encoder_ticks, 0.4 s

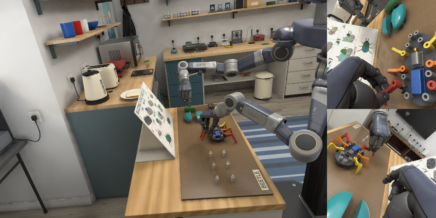R joints 31 71 -52 37 100 -95 -88, 598 -202 941, 0 25 -97, 0 97 25, 62, tips 15 -6 124, 15 99 125, 6 44 74, -10 40 66, -22 39 59. L joints 40 52 -79 99 46 -60 -13, 528 56 896, 28 6 -96, -52 85 -10, 0, tips 15 -39 123, 24 -54 125, 6 -54 125, -10 -42 56, -22 -42 51. Torso joints 563. Base. Camera 643 1006 1480, 8 -90 -42, -99 -4 -12
2399,2850,1451,2469,3189,972,1046,62,15,-6,124,15,99,125,6,44,74,-10,40,66,-22,39,59,2507,2643,1155,3171,2570,1368,1905,0,15,-39,123,24,-54,125,6,-54,125,-10,-42,56,-22,-42,51,563,0,0,2048

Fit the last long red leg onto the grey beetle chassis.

2399,2850,1451,2469,3189,972,1045,62,15,-6,124,15,99,125,6,44,74,-10,40,66,-21,39,59,2514,2636,1136,3163,2560,1390,1908,0,23,-84,92,17,-29,111,4,-29,109,-10,-42,56,-21,-41,52,563,0,0,2048
